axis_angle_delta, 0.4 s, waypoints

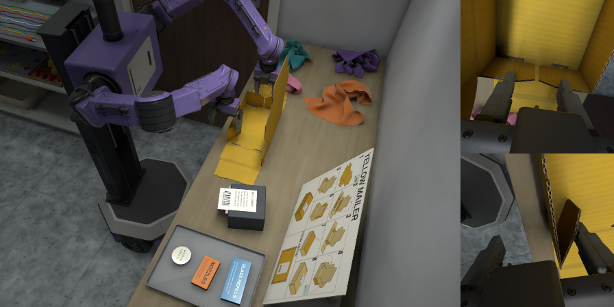R 430 -36 858, 0 -1 -100, 99 -13 0, 94. L 549 150 880, 0 0 -100, -99 13 0, 57. Base. Camera 635 -915 1766, -13 63 -76, 98 22 1

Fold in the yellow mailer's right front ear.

right position: -1.2 1.6 0.4; rotation: 0.92 0.02 0.39 0.3
left position: 0.2 0.1 -1.1; rotation: 0.82 0.30 -0.49 0.2; gripper: 5.8
base: 0.0 0.0 0.0
